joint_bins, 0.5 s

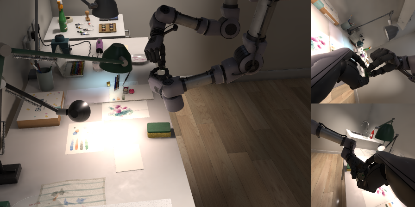R joints -5 -7 114 46 -94 -42, 365 -67 195, -19 38 -90, 54 81 23, 11, tips 14 28 124, 22 65 125, 5 44 69, -11 40 61, -27 38 55. L joints 1 -7 74 88 -77 -1, 365 -57 178, -41 -90 18, -88 43 19, 11, tips 14 -29 124, 22 -65 125, 5 -45 63, -12 -43 56, -28 -40 51. Torso joints 667. Base. Camera 551 1350 870, -9 -85 -52, -99 12 -1

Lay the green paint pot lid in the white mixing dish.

146 123 114 126 93 91 0 128 128 128 128 128 128 128 128 124 128 129 124 128 129 126 171 126 77 104 78 139 0 128 128 128 128 128 128 128 128 128 128 128 128 128 128 128 128 128 128 128
